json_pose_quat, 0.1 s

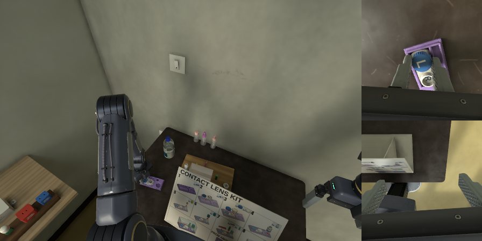R 337 -277 1120, 0 0 -100, 0 -100 0, 110. L 352 388 739, 0 0 -100, 97 -25 0, 29. Base. Camera 47 33 1590, 66 29 -69, 40 -91 0
{"right": {"position": [0.337, -0.277, 1.120], "rotation": [0.000, 1.000, 0.000, -0.001], "gripper": 0.110}, "left": {"position": [0.352, 0.388, 0.739], "rotation": [0.000, 0.792, 0.610, 0.000], "gripper": 0.029}, "base": [0.000, 0.000, 0.000]}

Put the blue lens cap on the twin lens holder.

{"left": {"position": [0.353, 0.389, 0.737], "rotation": [0.001, 0.894, 0.449, 0.004], "gripper": 0.020}}
